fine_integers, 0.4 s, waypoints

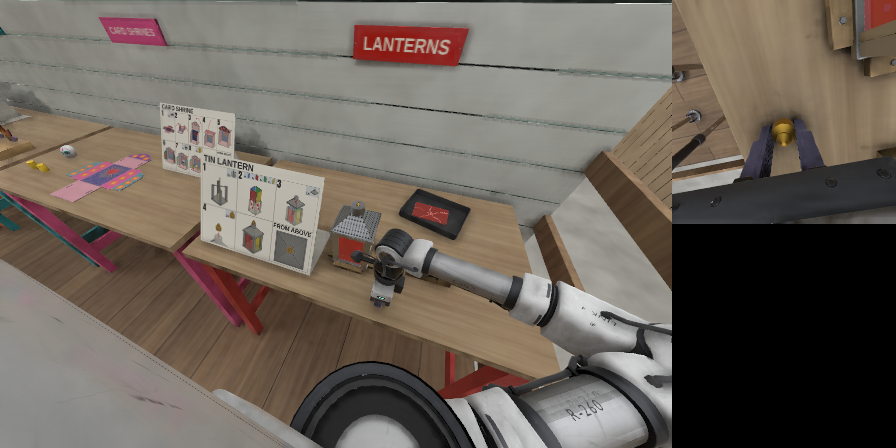R 565 38 814, 1 0 -100, 100 6 1, 26. Base. Camera 244 33 1406, 64 28 -71, 40 -92 0
56468,3838,81361,21500,22843,97,2589,0,0,0

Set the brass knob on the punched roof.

56469,3849,84911,21504,22837,97,0,6,-1,-1
